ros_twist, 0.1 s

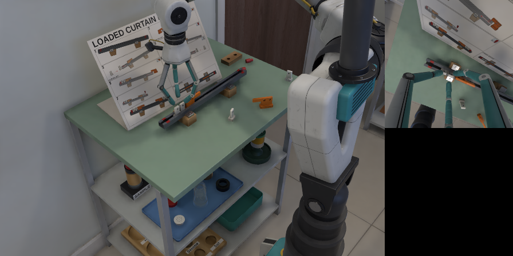R 515 -18 96, 1 0 -100, -16 -99 0, 30, tips 0 -25 200, 18 10 200, -18 10 200. Camera -194 715 864, 50 -56 -66, -77 -64 -4

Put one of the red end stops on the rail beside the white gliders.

twist: {linear: {x: 0.011, y: -0.176, z: -0.002}, angular: {x: -0.04, y: -0.10, z: -1.39}}
gripper: {position: 0.031}
thumb: {thumb_x: 0.000, thumb_y: 0.000, thumb_z: 0.000}
index: {index_x: 0.000, index_y: 0.000, index_z: 0.000}
middle: {middle_x: 0.000, middle_y: 0.000, middle_z: 0.000}
